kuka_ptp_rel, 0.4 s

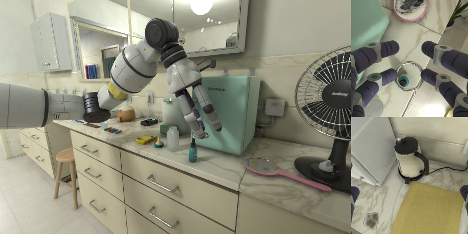R joints 82 122 -25 139 -78 79 -36, 385 -660 397, 81 -22 -55, -35 -92 -15, 202, tips 29 -117 235, 29 116 235, -29 116 235, -29 -116 235. L joints 76 36 -44 90 -117 101 -70, 895 340 139, 44 -14 -89, -33 -94 -1, 39, tips 29 33 233, 29 -31 233, -29 -36 234, -29 36 234. Torso joints 446. Camera 691 -161 293, 17 96 -22, 98 -17 -1

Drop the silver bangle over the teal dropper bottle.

R: PTP_REL {A1 -0.12, A2 -0.07, A3 0.21, A4 -0.07, A5 0.05, A6 0.08, A7 0.02}
L: PTP_REL {A1 -0.95, A2 1.88, A3 1.88, A4 1.60, A5 1.85, A6 0.72, A7 -2.25}
